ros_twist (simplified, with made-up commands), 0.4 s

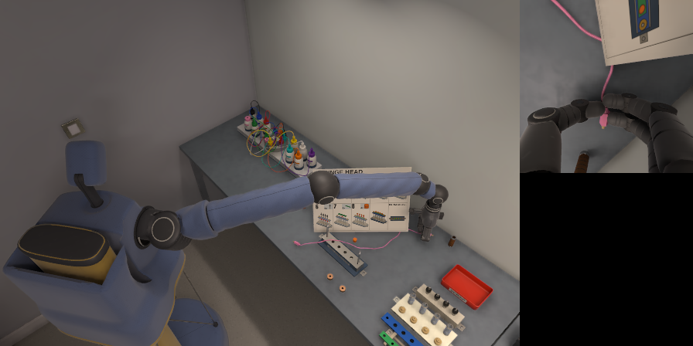R 484 -1188 5, 0 0 -100, 100 -6 0, 0, tips 0 -13 158, 15 4 156, -15 12 159. Base. Camera -585 -845 1402, 67 24 -70, 23 -97 -10

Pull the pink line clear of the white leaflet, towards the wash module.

twist: {linear: {x: 0.000, y: 0.000, z: 0.000}, angular: {x: 0.00, y: 0.00, z: 0.00}}
gripper: {position: 0.000}
thumb: {thumb_x: 0.000, thumb_y: -0.019, thumb_z: 0.021}
index: {index_x: 0.000, index_y: 0.016, index_z: 0.015}
middle: {middle_x: 0.000, middle_y: 0.014, middle_z: 0.016}
cmd_vel: {linear: {x: 0.000, y: 0.000}, angular: {z: 0.000}}
